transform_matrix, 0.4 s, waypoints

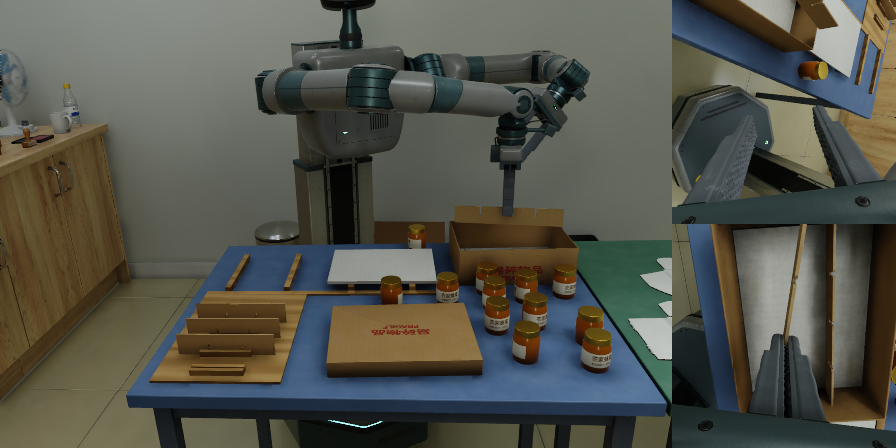R 554 161 130, 0 0 -100, 76 -65 0, 2. L 385 324 224, -1 -72 -70, 0 -70 72, 58. Base. Camera 1588 -747 603, -86 38 -35, 42 91 -5
right matrix: 0.652 0.758 0.001 0.554 0.758 -0.652 0.001 0.161 0.002 0.000 -1.000 0.130; gripper: 0.002
left matrix: 1.000 0.003 -0.007 0.385 -0.004 -0.697 -0.717 0.324 -0.007 0.717 -0.697 0.224; gripper: 0.058
base: 0.000 0.000 0.000

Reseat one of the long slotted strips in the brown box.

right matrix: 0.580 0.815 0.000 0.554 0.815 -0.580 0.000 0.160 0.000 0.000 -1.000 0.093; gripper: 0.000
